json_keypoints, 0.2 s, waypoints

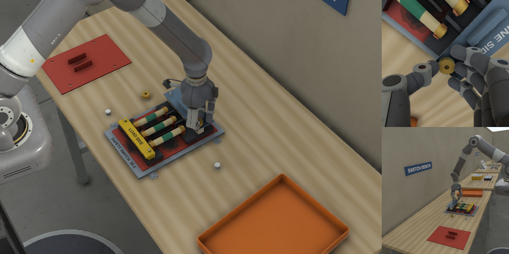R 607 7 954, 0 0 -100, 67 74 0, 24, tips 0 -22 175, 30 17 176, 0 25 179, -30 16 176. Base. Camera 136 -1093 2293, 25 61 -75, 91 -41 -4
{"arm": {"points": [606.8, 6.5, 1073.8, 592.3, -9.6, 953.7, 621.7, 23.0, 953.8], "thumb": [0.0, -22.1, 175.5], "index": [30.3, 16.5, 176.5], "middle": [0.0, 25.1, 178.9], "ring": [-30.3, 16.3, 176.5]}, "base": [0.0, 0.0, 0.000]}

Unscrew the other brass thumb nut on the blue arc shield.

{"arm": {"points": [608.1, 7.5, 1073.7, 604.7, -7.0, 953.6, 611.5, 22.4, 953.7], "thumb": [0.0, -13.6, 173.1], "index": [30.3, 16.9, 176.5], "middle": [0.0, 14.4, 176.5], "ring": [-30.3, 17.6, 176.3]}}
